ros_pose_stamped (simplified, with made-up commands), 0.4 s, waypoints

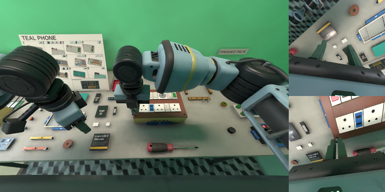R 428 38 94, 0 -1 -100, -3 -100 1, 7. L 356 209 125, 0 1 -100, 73 68 0, 55. Base. Head 0 50. Camera 204 0 448, 64 0 -77, 0 -100 0
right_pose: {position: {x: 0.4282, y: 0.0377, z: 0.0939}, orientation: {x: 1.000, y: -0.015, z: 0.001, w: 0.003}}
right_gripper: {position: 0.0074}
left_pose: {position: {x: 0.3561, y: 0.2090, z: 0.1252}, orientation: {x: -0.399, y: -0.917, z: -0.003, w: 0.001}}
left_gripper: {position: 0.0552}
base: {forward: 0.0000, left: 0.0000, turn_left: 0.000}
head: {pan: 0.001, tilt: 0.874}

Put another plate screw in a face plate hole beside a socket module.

right_pose: {position: {x: 0.4242, y: 0.0377, z: 0.0759}, orientation: {x: 1.000, y: -0.011, z: 0.001, w: 0.004}}
right_gripper: {position: 0.0003}
left_pose: {position: {x: 0.3557, y: 0.2093, z: 0.1249}, orientation: {x: -0.402, y: -0.916, z: -0.003, w: 0.005}}
base: {forward: 0.0007, left: -0.0003, turn_left: 0.000}
head: {pan: 0.003, tilt: 0.873}
